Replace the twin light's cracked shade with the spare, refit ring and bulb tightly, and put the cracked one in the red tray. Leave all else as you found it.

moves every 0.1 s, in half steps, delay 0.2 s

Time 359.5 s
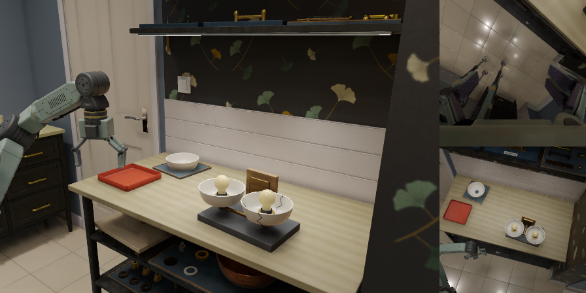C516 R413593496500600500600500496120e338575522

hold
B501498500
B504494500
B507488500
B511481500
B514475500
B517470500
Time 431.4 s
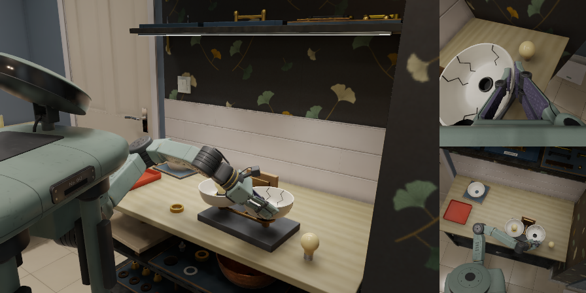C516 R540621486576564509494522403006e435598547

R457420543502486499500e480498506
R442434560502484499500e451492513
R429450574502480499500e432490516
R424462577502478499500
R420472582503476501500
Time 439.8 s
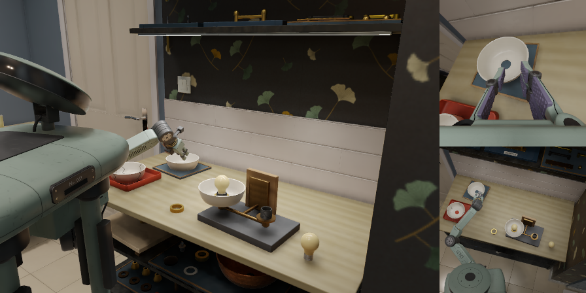C516 R459629642522562575587523456030e373627552

R530514523
R512510514502502499500
hold
hold
hold
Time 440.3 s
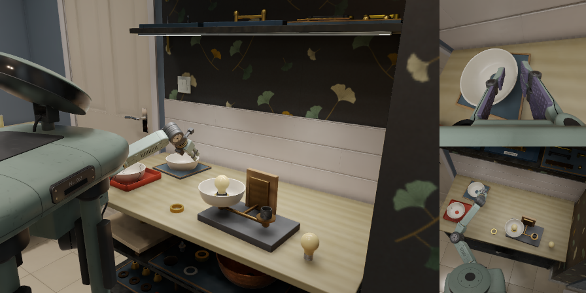C516 R469632649526562574585522452030e384627555

hold
R505516511500500500497
R512532521500500500497
R516550528
R515558531
R509548525
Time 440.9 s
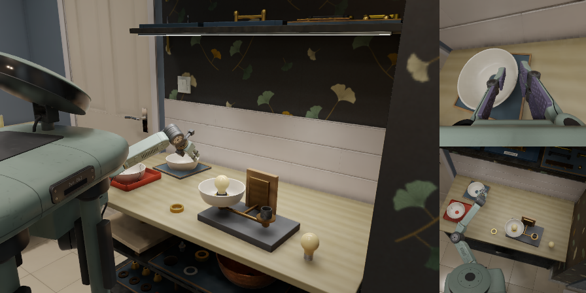C516 R470635651526562574585522452027e385628556

R505534518
R503516508
hold
R500500500502500499500
hold
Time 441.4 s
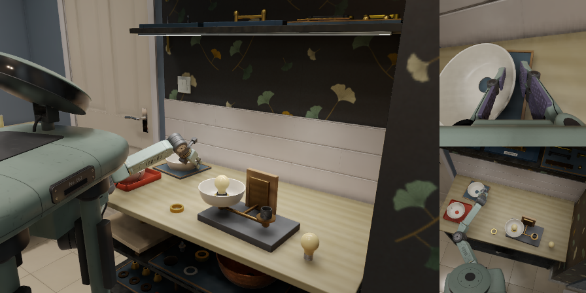C516 R472646656526562574585522452027e389633556

hold
R500498500500500500473
hold
hold
hold
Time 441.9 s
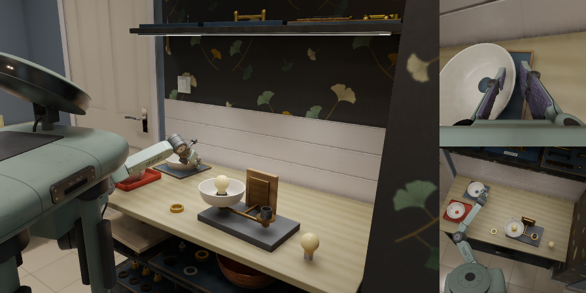C516 R472646656526561575585522452027e388633556

hold
hold
hold
hold
hold
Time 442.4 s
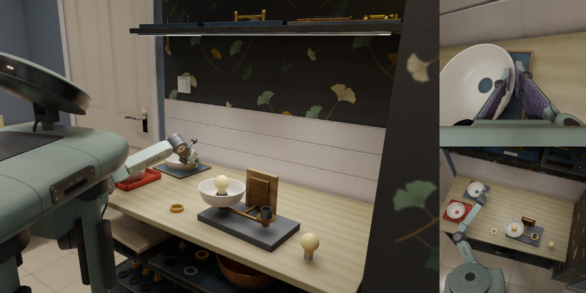C516 R472646656526561575585522452007e388633556

hold
R502482496500502500500
R505462489
R514440467500506500500
R525432440501508502500
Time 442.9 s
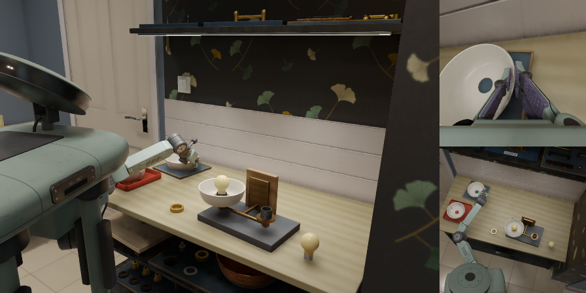C516 R472645656526561574585522452007e388633556

R533430423501512502500
R538436412501514502500
R538440410501516502500
R539446407500516500500
R540448404500516500500
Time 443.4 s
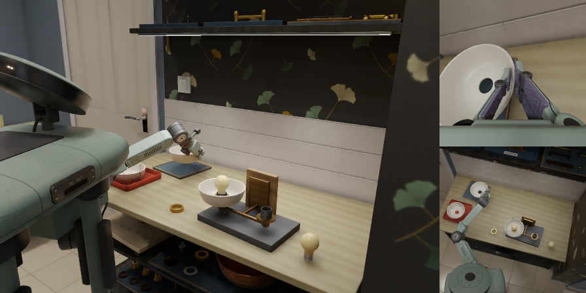C516 R479629641532561572581522445006e386626556

R540450401501518502500e502482499
R540454401501518502500
R541456399500520500500
R541456399500520500500
R541458396499520503500
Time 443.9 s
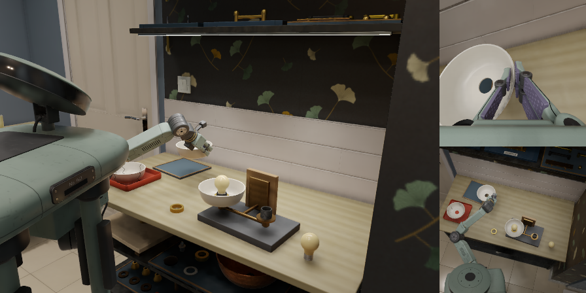C516 R489616617543561567572522434006e385621555

R541462396501520502500
R541466399500522500500
R540468397500522500500
R541466396501522502500
R542468393501522502500e533480502
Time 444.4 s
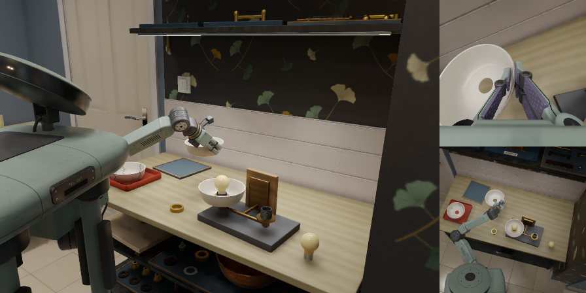C516 R498607593552561559561522424006e388614555

R542472393500522500500
R540476394500522500500
R540478394501522502500
R540480394501522502500
R540482394502522499500
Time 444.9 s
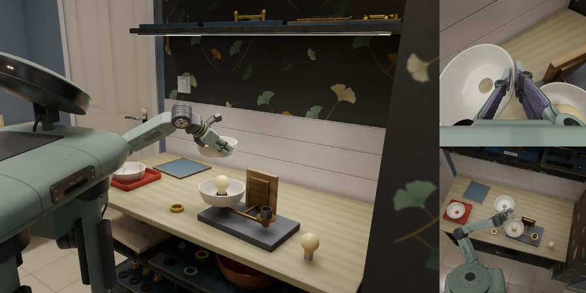C516 R510599563564561547543522412006e397609555

R540486394502522499500e551486497
R540490394500522500500
R544494392500522500500
R541496396500520500500
R544502392500520500500
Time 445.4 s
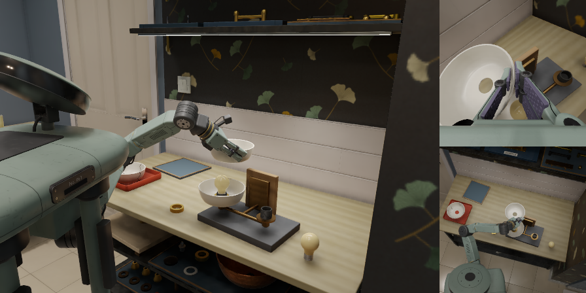C516 R519595538571561535527522406006e409603554

R543508395503520501500
R542516393502518499500
R541522399502518499500e564494481
R541534403500516500500
R538544412500514500500
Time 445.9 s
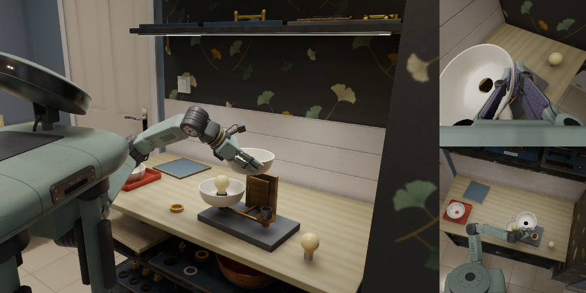C516 R531597508576562521509522403006e425597550

R528554431502512499500
R519560449502510499500
R508558473500508500500
R501548490
R499538498
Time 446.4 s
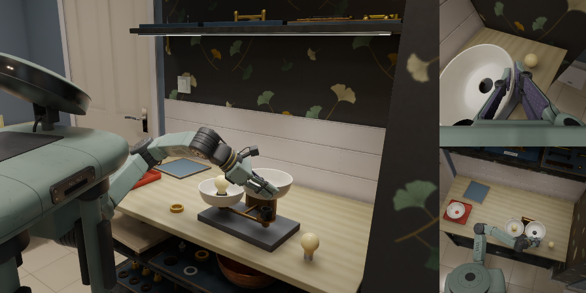C516 R540607488578561512498522403006e438599547

R500524500
R500512500
R498502501
hold
hold
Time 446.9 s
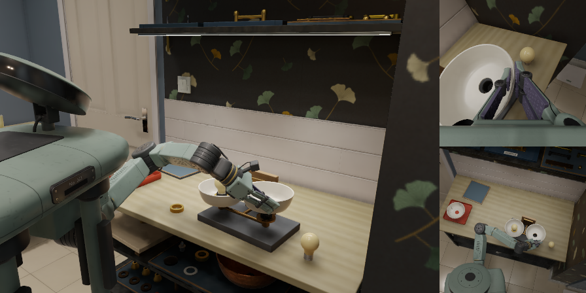C516 R541618486578562510495521402006e438603548

hold
R501502502504502499500
R504506502506502498500
R504510502504500499500
R500510500
R497510499
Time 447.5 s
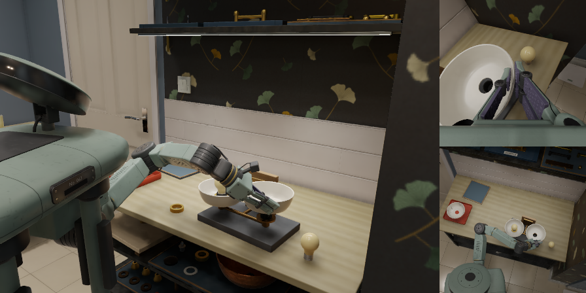C516 R541619486578561510495523403006e438604548

R498510501
R500510500
R500510500
R500498500
hold
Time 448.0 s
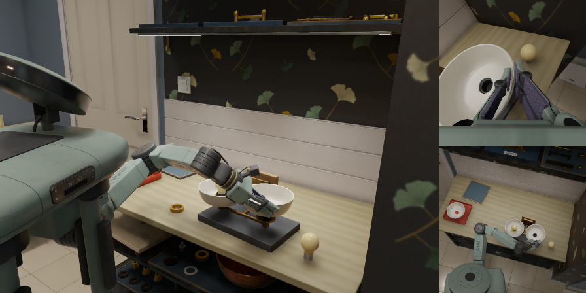C516 R541621486578561511495524403006e438604548

hold
R500498500502500499500
hold
hold
hold
hold
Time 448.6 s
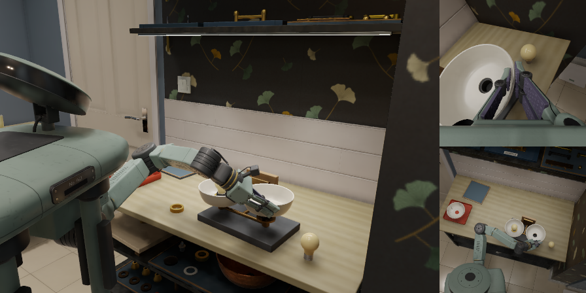C516 R541621486578561511495524403006e438604548

R499500498
R499504498500500500500
R499508498
R500512500
R500498500500500500500
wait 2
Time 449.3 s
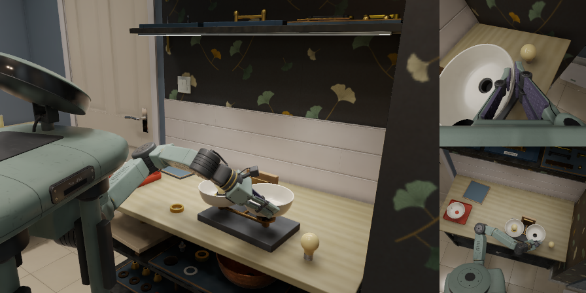C516 R541621486579560512495525403006e438604548

hold
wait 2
R500500500501498502500
R500500500499498503500
hold
R500506500
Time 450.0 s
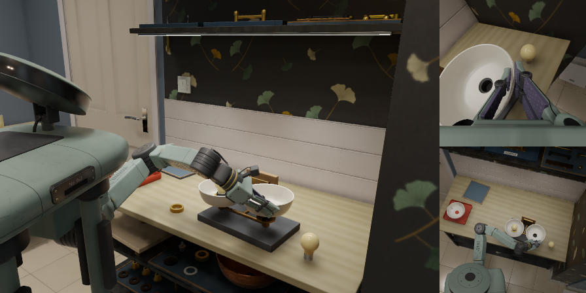C516 R541621486578561511495524403006e438604548

R498508501
R498510501
R500510500
R500512500
R500512500
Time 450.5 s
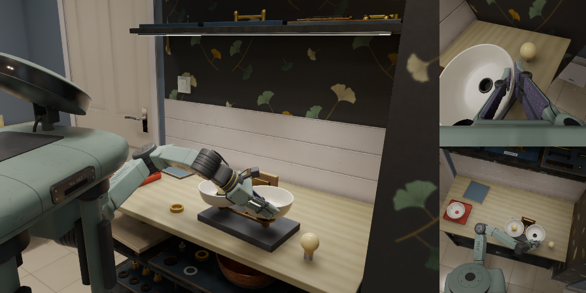C516 R541623486578562511496523403006e438605548

R498510501
R498510501
R500510500
R500510500
R500510500
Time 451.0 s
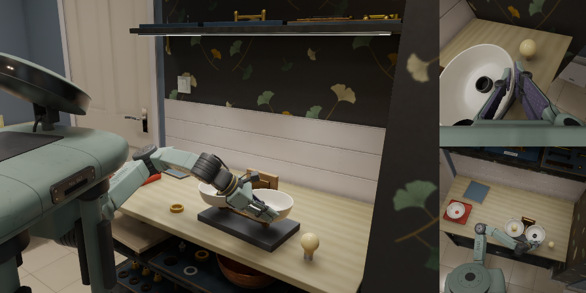C516 R541626486578562511496523403006e438606549

R498510501
R498512501
R498512501
R500500500500500500500
R501498502498500501500
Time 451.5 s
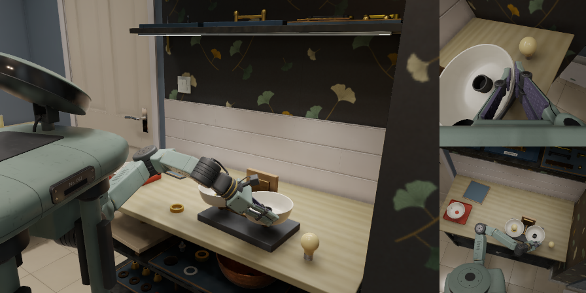C516 R541628486578561512496524403006e438607549

hold
hold
hold
hold
R500500500498500501519
hold
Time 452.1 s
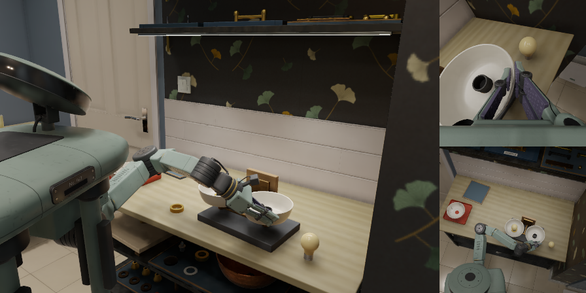C516 R541628486578562511495523403006e438607549

hold
hold
hold
hold
hold
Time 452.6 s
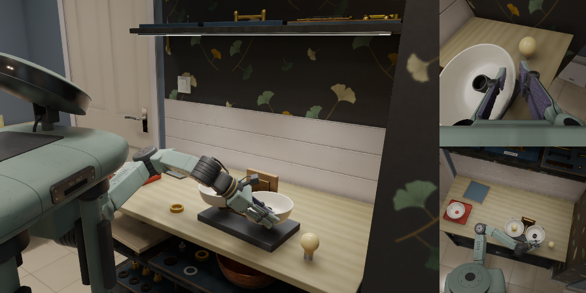C516 R541628486578562511495523403026e438607549

hold
R490484499500500500540
R480464499500498500540
R466440496498498501540
R455428497495498503540
R435432507491492508535
R417446519484486513500
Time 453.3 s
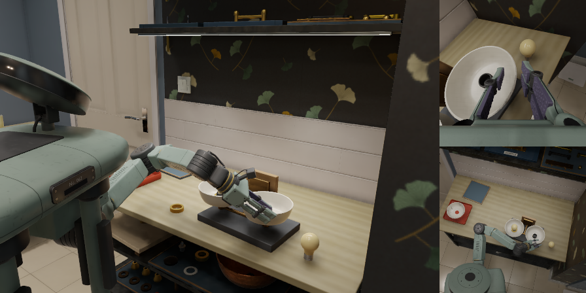C516 R538623486578562511496523403034e436604549

R406464531478482517500
R402478541474480519500e440510518
R403486550474476522500e439512516
R403494557475474524500e435514514
R408500564475472524500e433514511
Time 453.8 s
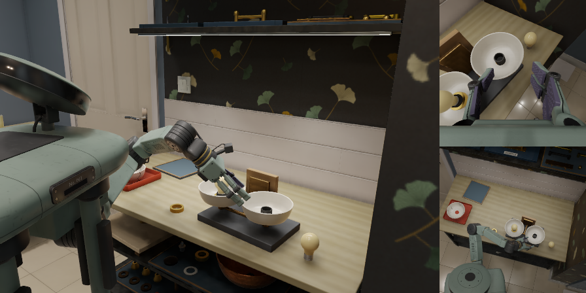C516 R516609491569572510506507400072e423600551

R409506570474468527500e415500506
R413510572476466528500e405488498
R417514574477466527500e396478488
R422518581478464529500e400478483
R427522582480464528500e416486481
